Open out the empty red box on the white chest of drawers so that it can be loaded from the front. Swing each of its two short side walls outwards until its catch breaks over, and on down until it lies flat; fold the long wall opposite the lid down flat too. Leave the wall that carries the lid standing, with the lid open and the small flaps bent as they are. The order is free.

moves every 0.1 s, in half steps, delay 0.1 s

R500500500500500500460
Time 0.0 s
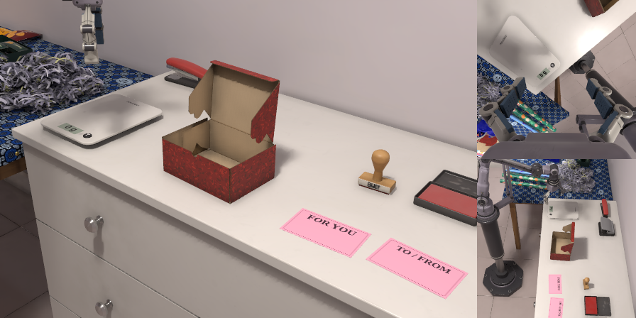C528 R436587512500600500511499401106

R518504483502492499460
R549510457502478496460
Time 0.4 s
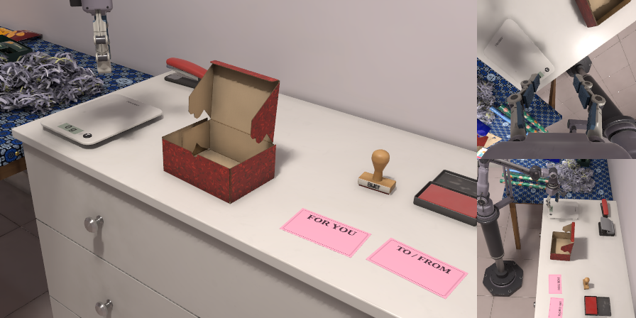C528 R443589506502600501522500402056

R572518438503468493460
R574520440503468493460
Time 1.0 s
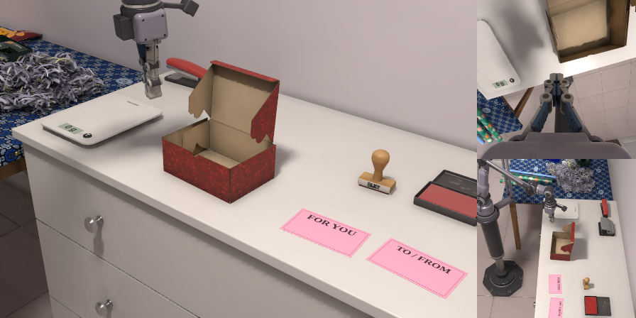C528 R468596486506600506555502417000

R580530455502468492500
R580534459503468493500
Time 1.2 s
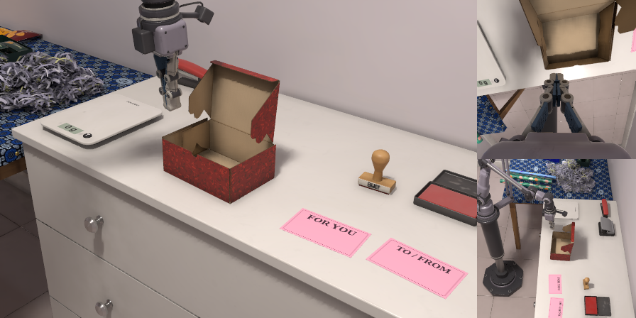C528 R477599481508599508565501424000

R558526472501478495500
R525510487
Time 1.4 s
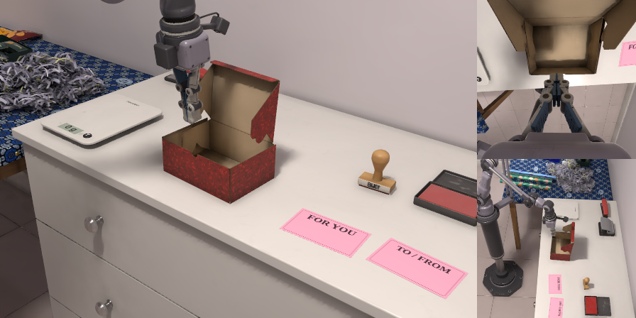C528 R485603476509599511573501432000

R503500498499498498500
hold
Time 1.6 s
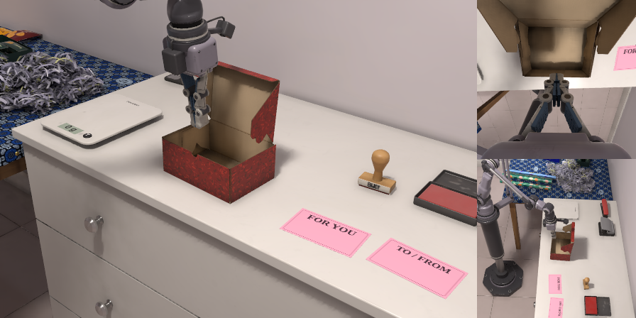C528 R487603476509599511574500433000

R498500501
R505522504
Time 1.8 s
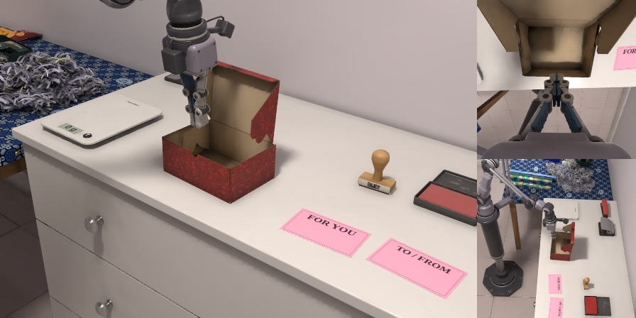C528 R487603476510599510575500433000

R512552509
R511574507
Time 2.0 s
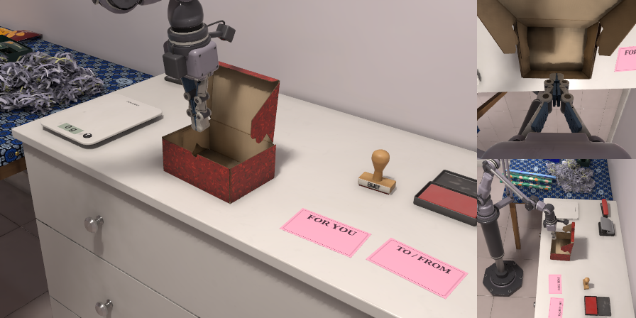C528 R488607476510599510575500433000

R505582504500498500500
R501580502
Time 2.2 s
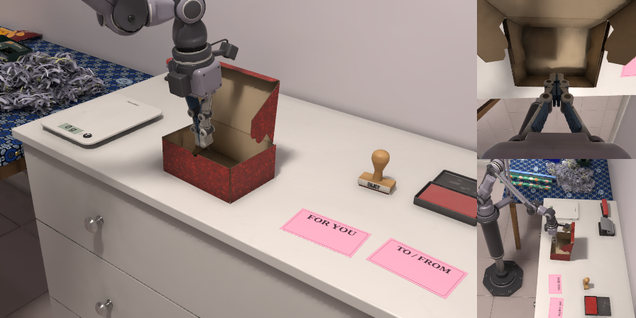C528 R489616477510599510575500434000

R500580500
R500566500
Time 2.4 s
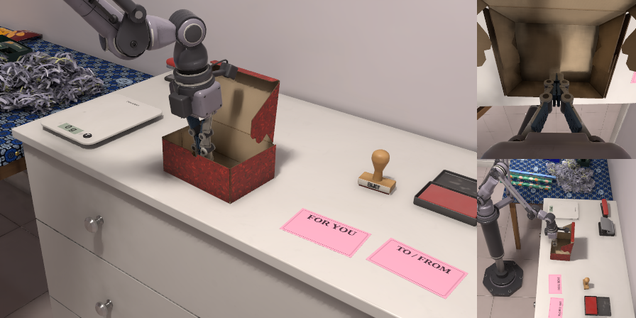C528 R489625477510599511575500434000

R500542500
R499520498506500494500
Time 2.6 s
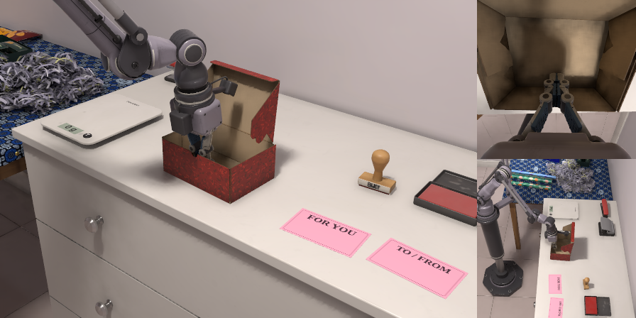C528 R489631477510599511575500434000

R498506497519500484500
R497504495526500477500
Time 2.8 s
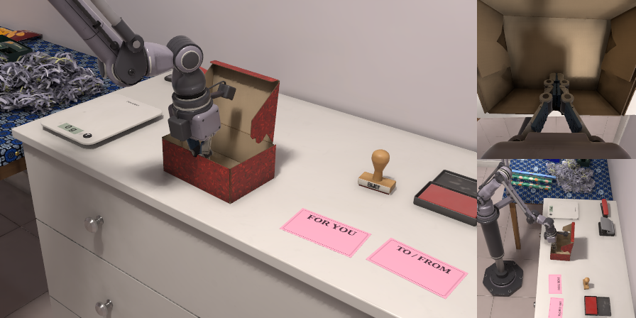C528 R489632477513598514575500434000

R495504496528500476500
R495502496519500482500
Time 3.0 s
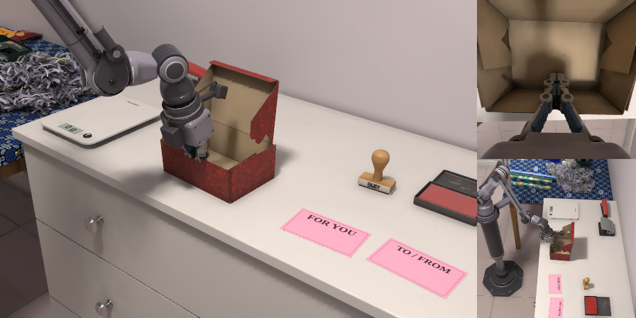C528 R488632477522594525575500434000

R499504498509500492500
hold
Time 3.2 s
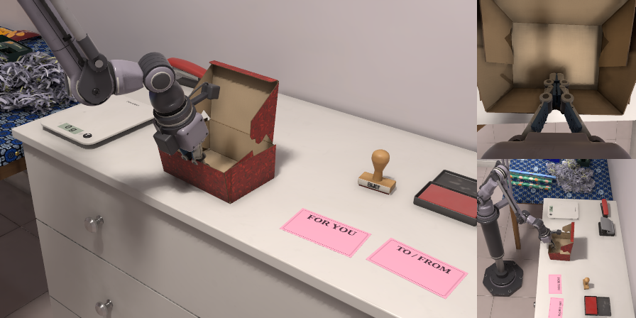C528 R488632476527591530575500434000

hold
R500476500489500509500
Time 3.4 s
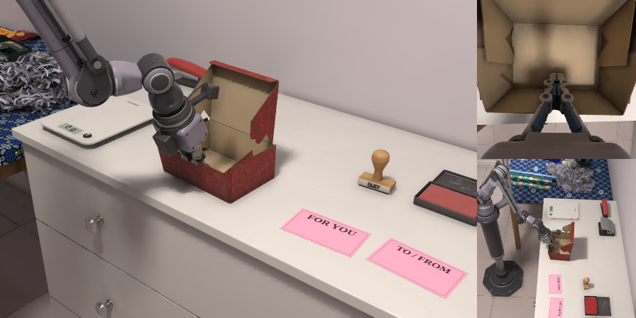C528 R488632476527591531575500434000

R498446497477500521500
R492432491471500526500
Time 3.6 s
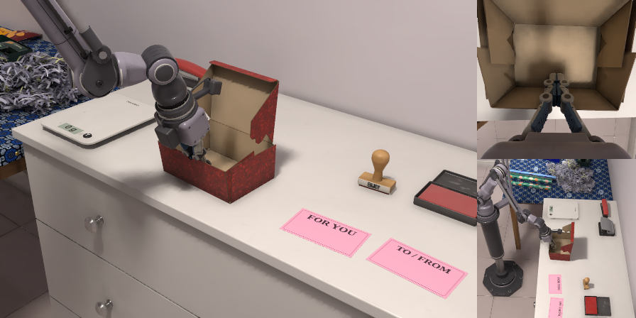C528 R488628476522594525575500434000

R485436483472500524500
R476470475480500517500
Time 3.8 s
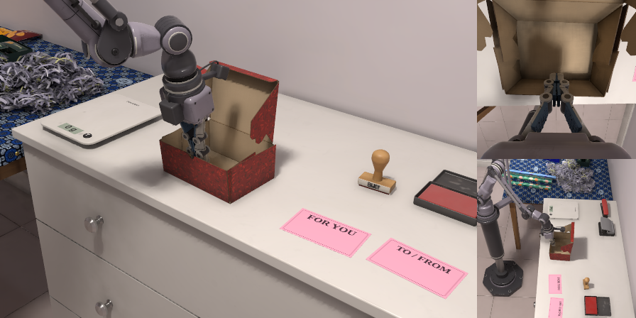C528 R487621475513598515575500434000

R473506470488500512500
R472528468494500506500
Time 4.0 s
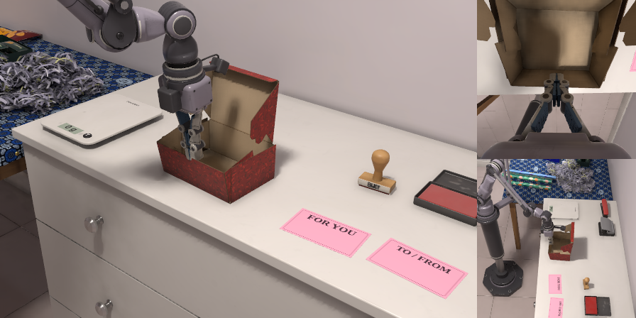C528 R484619472507599509575500434000

R474538469
R478546476
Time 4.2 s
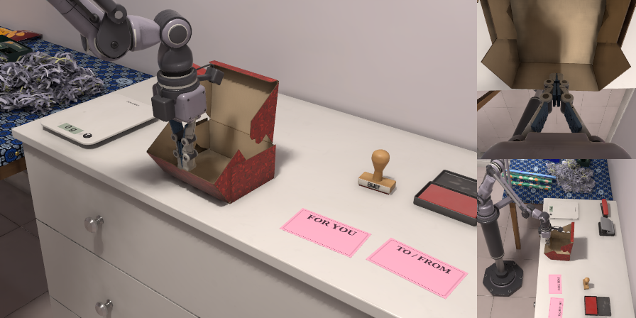C528 R481623468506600507575500434000

R486546485
R493538492498500501500
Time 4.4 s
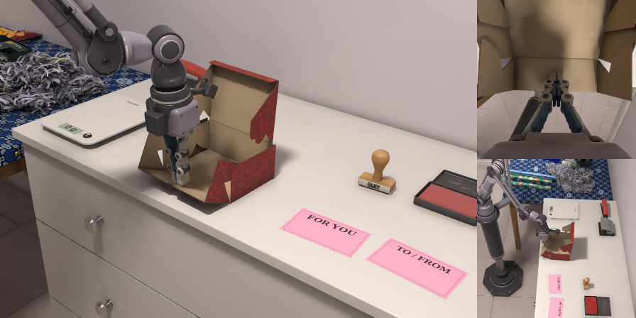C528 R479628466506600507575500434000

R498528497
R500516500
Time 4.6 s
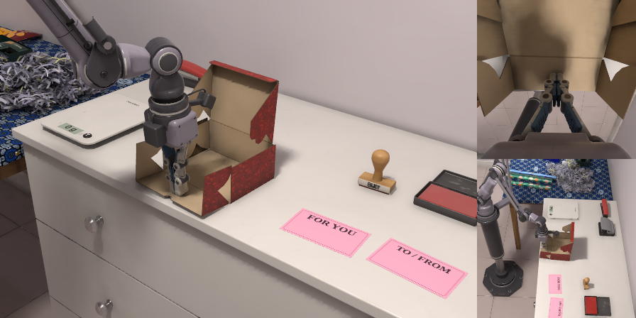C528 R478632465506600507575500434000

hold
hold
R519482505
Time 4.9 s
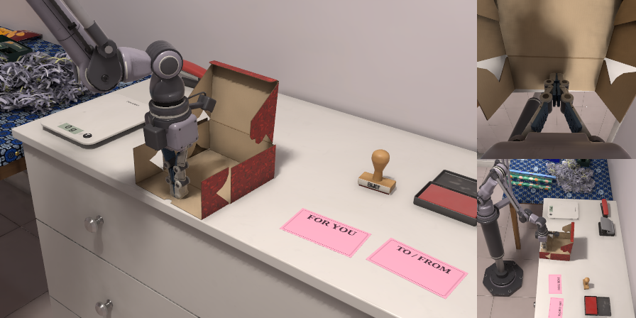C528 R478633465506600506575500434000

R540462509
R562466510500502500500
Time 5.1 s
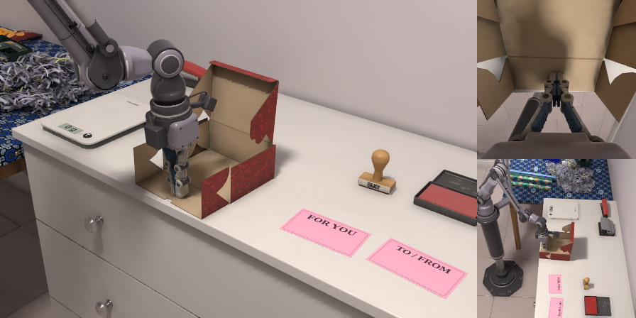C528 R480631465506600506575500434000

R574484511
R575510516
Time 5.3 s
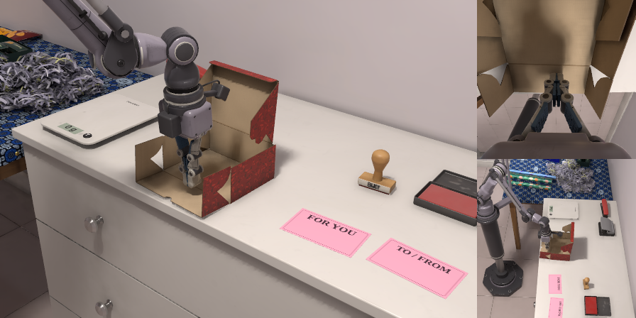C528 R488627467506600506575500434000

R561530517
R536532509
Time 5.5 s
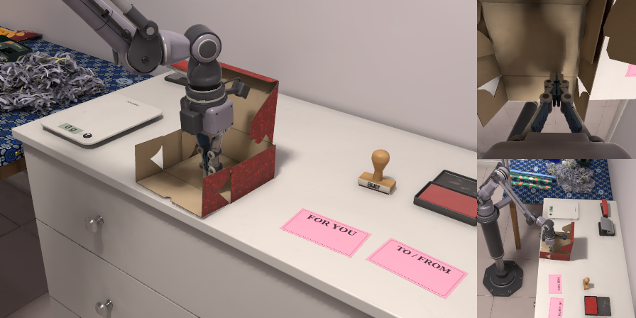C528 R494628468505600506575500433000

R514526501
R502514499
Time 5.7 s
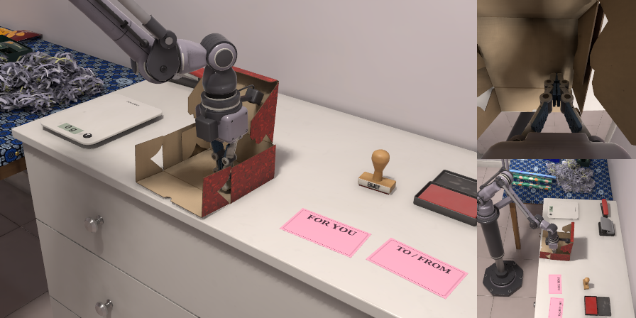C528 R499631469505600506575500433000

R500506500502500499540
R500508500500500500540
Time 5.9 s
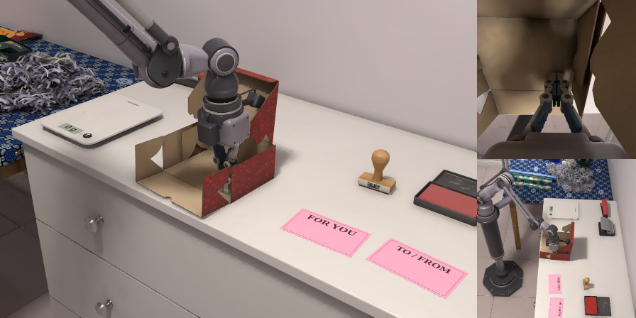C528 R499633469505600506575500433000

R500510500500500500540
R500510500500500500540
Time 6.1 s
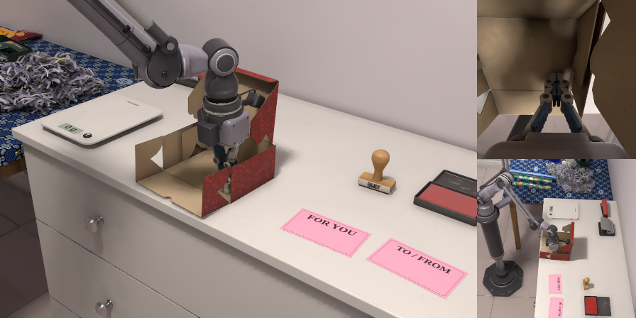C528 R499633469505600506575500433000

R500508500502500499540
R500510500501500497540
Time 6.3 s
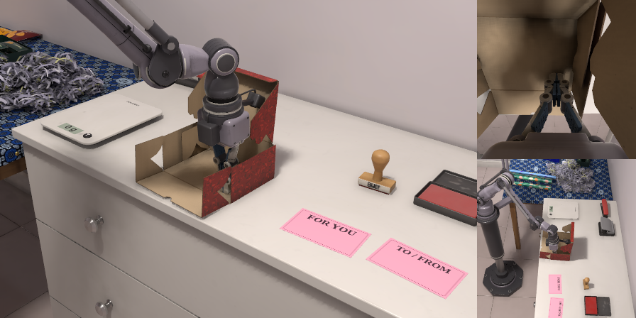C528 R499633469505600506575500433002

R500508500499500498531
R500504500
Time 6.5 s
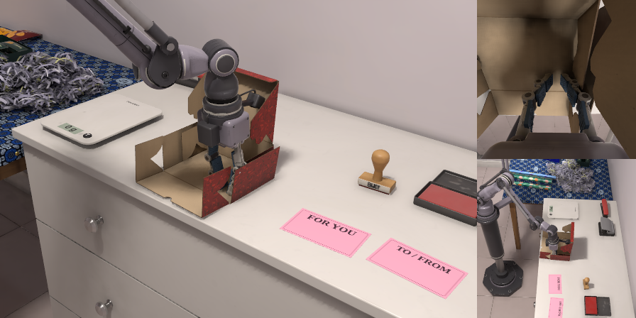C528 R499633469506600507575500433043

hold
hold
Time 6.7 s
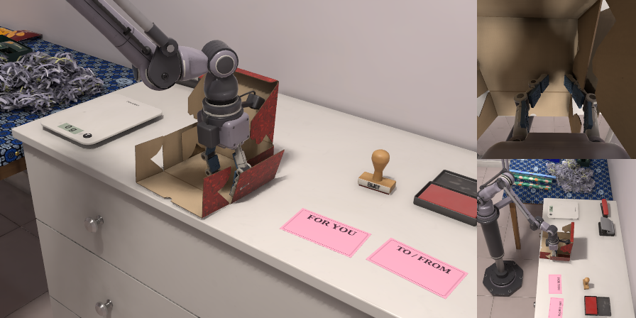C528 R499633469506600506575500433052

R502468499500500500490
R504434495500500500490
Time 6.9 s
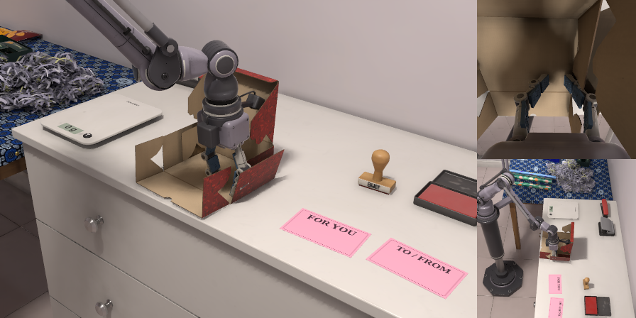C528 R499633469506600506575500433052

R513424483500500500460
R525438468502500499460
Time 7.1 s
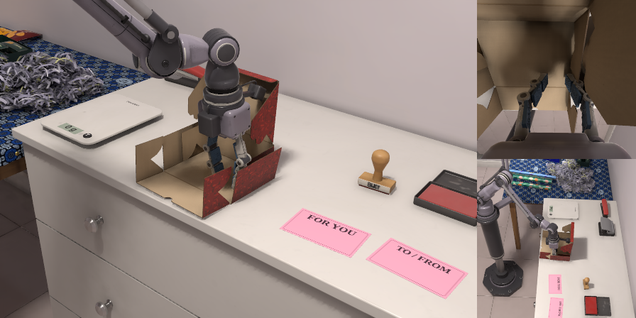C528 R500627469506600506575500433045

R536472462502500499463
R540504462
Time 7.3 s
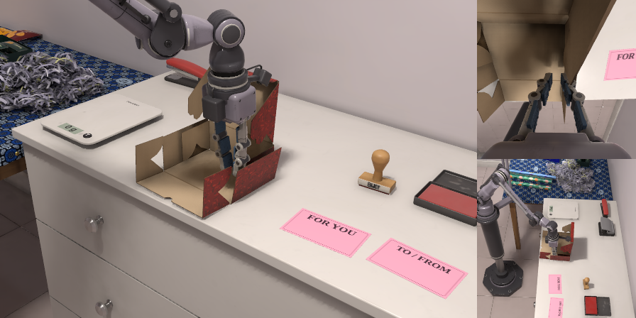C528 R502619466506600506575500433012

R538528466
R532540472
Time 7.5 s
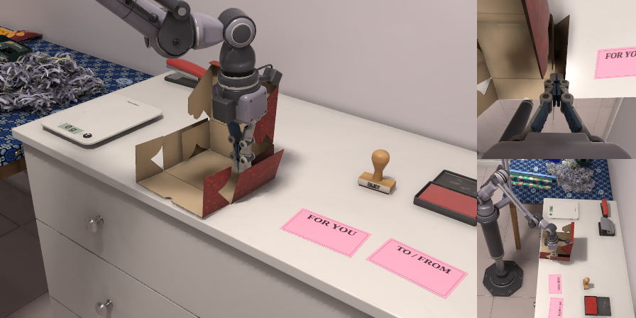C528 R507620462506600507575500434000

R523546479
R515548486
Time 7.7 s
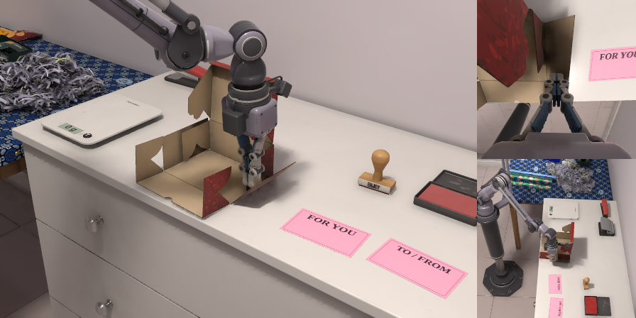C528 R511625458506600507575500434000

R508540493
R503528498
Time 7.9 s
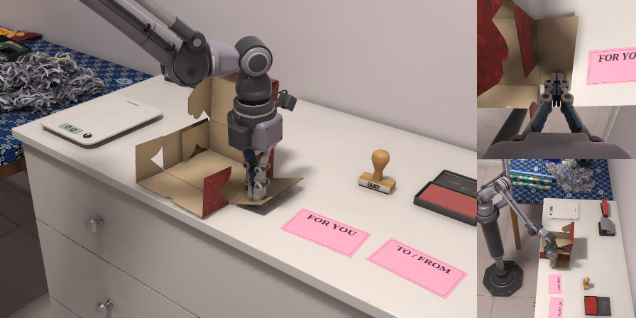C528 R512629457506600507575500433000

R500516500
R500506500
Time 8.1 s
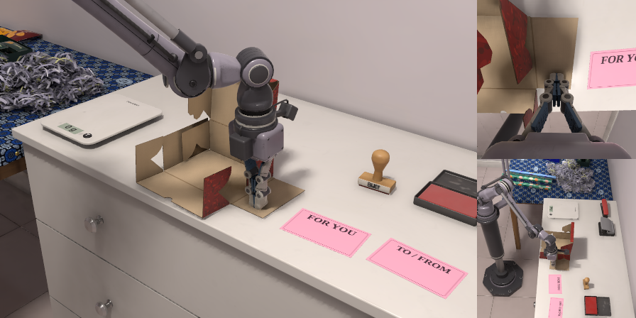C528 R512633456506600507575500433000

hold
hold
R493462504500498500500
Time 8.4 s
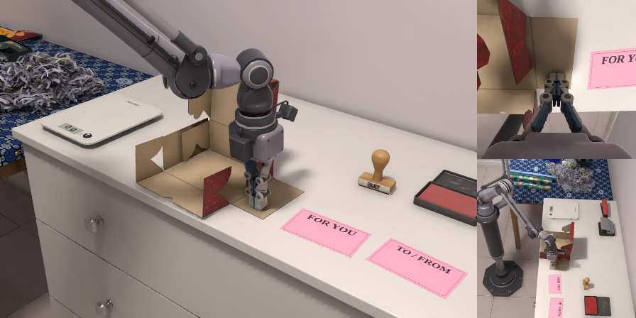C528 R512633456506600507575500433000

R481422511500496500500
R458426532
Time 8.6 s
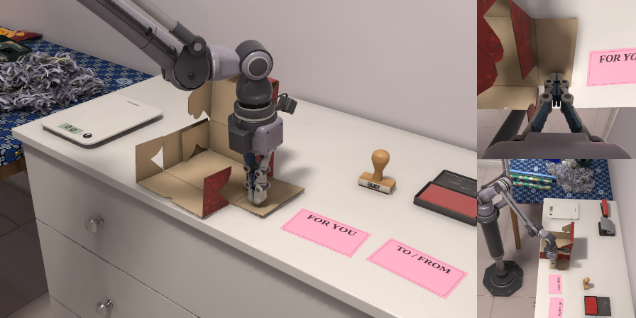C528 R511627457506600507575500434000

R437450554500498500500
R423480567
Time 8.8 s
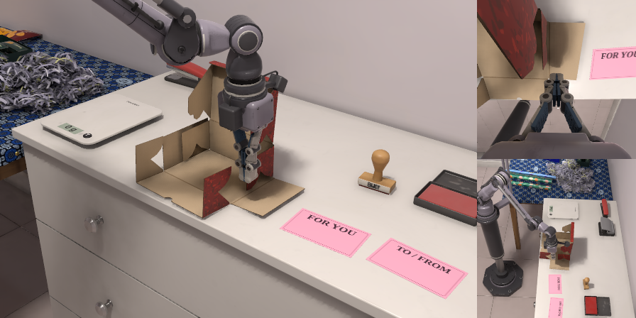C528 R506620461506600507576500435000

R420504569
R421520571
